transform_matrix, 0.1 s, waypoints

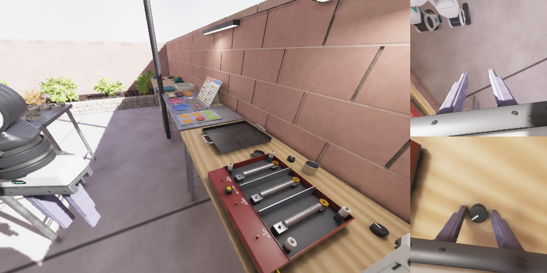R 230 -492 868, 0 0 -100, -82 -58 0, 56. L 330 270 1065, 0 0 -100, 0 100 0, 47. Base. Camera 160 -3 1381, 85 -3 -52, -3 -100 0
right matrix: 0.578 -0.816 -0.004 0.230 -0.816 -0.578 -0.001 -0.492 -0.002 0.004 -1.000 0.868; gripper: 0.056
left matrix: -1.000 -0.001 0.003 0.330 -0.001 1.000 0.002 0.270 -0.003 0.002 -1.000 1.065; gripper: 0.047
base: 0.000 0.000 0.000

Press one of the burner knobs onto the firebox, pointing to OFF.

right matrix: 0.571 -0.821 0.001 0.230 -0.821 -0.571 -0.002 -0.492 0.002 0.000 -1.000 0.868
left matrix: -1.000 0.000 0.005 0.331 0.000 1.000 0.004 0.269 -0.005 0.004 -1.000 1.065
